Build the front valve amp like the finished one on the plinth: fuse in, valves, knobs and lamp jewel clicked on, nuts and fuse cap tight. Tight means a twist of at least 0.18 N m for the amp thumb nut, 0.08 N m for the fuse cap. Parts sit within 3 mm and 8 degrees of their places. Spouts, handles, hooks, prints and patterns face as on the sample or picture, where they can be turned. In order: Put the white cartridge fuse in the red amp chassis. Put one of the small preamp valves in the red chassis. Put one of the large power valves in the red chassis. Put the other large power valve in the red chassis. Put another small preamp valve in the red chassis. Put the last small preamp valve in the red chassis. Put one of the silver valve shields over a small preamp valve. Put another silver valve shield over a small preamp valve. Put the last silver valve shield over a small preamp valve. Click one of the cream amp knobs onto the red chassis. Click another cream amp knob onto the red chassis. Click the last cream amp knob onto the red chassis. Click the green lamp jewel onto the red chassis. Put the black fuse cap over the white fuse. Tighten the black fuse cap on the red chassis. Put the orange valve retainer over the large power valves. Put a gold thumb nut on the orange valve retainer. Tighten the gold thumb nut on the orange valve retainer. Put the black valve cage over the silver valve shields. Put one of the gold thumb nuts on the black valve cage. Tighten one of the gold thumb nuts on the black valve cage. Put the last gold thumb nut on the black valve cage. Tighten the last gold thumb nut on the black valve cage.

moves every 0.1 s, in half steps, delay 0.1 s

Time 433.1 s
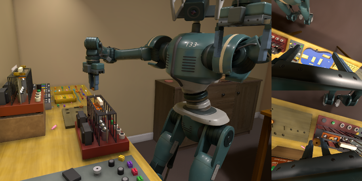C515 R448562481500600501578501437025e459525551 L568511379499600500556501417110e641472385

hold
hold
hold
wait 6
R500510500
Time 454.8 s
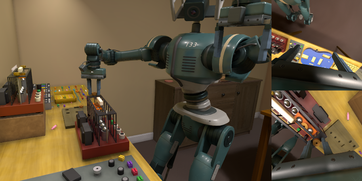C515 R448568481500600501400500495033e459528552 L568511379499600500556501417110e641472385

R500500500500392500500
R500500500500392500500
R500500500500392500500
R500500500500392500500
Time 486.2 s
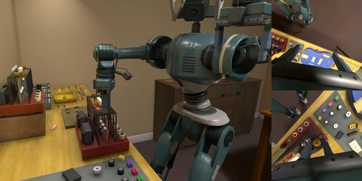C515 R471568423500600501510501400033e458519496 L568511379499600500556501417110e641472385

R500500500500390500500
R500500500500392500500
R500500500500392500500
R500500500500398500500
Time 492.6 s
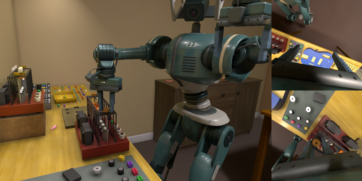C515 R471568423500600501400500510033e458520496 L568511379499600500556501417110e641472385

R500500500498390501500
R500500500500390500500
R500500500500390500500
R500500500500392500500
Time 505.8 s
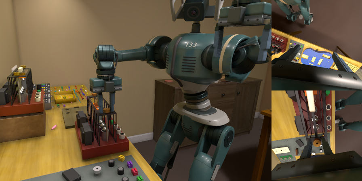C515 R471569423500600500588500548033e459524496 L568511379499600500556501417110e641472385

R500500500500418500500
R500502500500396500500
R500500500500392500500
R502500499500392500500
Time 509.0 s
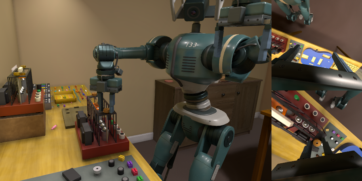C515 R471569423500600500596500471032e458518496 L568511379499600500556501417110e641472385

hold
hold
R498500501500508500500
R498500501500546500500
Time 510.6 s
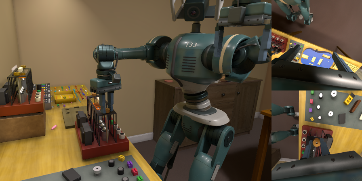C515 R471569423500600500417500444023e458520496 L568511379499600500556501417110e641472385

R498500501502616499500
R498500501502614499500
R498500501502614499500
R498500501502614499500
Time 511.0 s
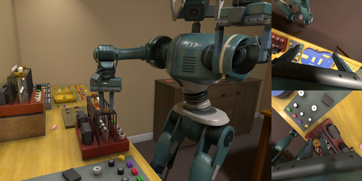C515 R471569423500600500403500523023e458521496 L568511379499600500556501417110e641472385

R498500501502614499500
R498500501500614500500
R498500501500614500500
R498500501500614500500
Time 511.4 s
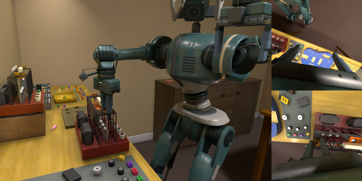C515 R471569423500600500450500587023e458522496 L568511379499600500556501417110e641472385

R498500501500614500500
R498500501500614500500
R498500501500606500500
R498500501500568500500
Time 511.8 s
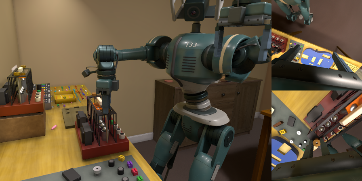C515 R471569423500600500529500596023e458523496 L568511379499600500556501417110e641472385

hold
R498500501500506500500
hold
R498500501500504500500
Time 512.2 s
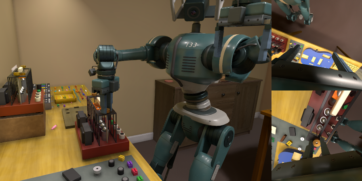C515 R471569423500600500547500588023e459523496 L568511379499600500556501417110e641472385

R498500501500516500500
R498500501500526500500
R498500501500522500500
hold
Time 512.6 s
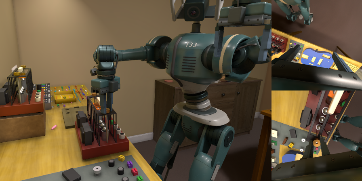C515 R471569423500600500558500582023e459523496 L568511379499600500556501417110e641472385

hold
R498500501500502500512
hold
hold
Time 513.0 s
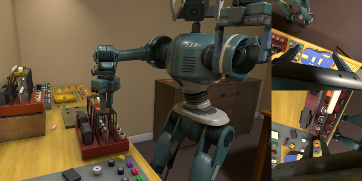C515 R471569423500600500559500581033e458523496 L568511379499600500556501417110e641472385

hold
R502496499
R502480501
R505462505500498500540
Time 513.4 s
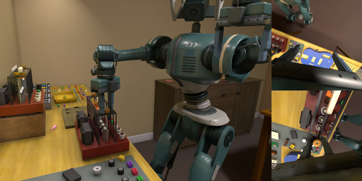C515 R471567423500600500559500581035e458522496 L568511379499600500556501417110e641472385

R519446517500490500540
R534438534500480500540e491450519 Le499500498
R548440547500474500540e491440527
R554444551502470499500e494438529
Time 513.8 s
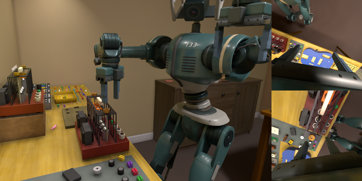C515 R478555429499600500549501587067e457513500 L568511379499600500556501417110e641472385

R551460548502472499500e496458524
R542476540500478500500e497476519
R531498529499484498500
R518510518501490498500
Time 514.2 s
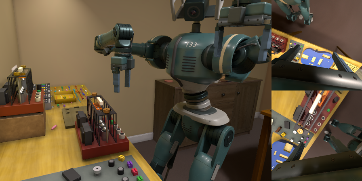C515 R487550438499600500534501594089e456507504 L568511379499600500556501417110e641472384

R508514508502494499500
R502510501
hold
R500502500
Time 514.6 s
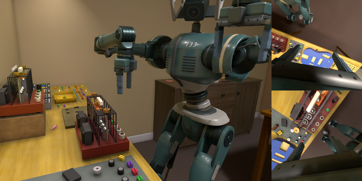C515 R488552439500600500531500595089e456509505 L568511379499600500556501417110e641472385

hold
hold
hold
hold
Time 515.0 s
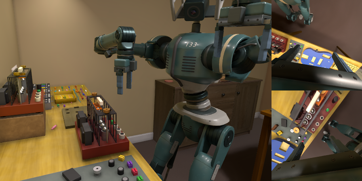C515 R488552439500600500531500595089e456509505 L568511379499600500556501417110e641472385

hold
hold
hold
hold
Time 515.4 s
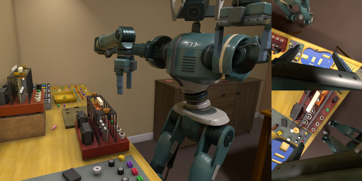C515 R488552439500600500531500595089e456509505 L568511379499600500556501417110e641472385

done
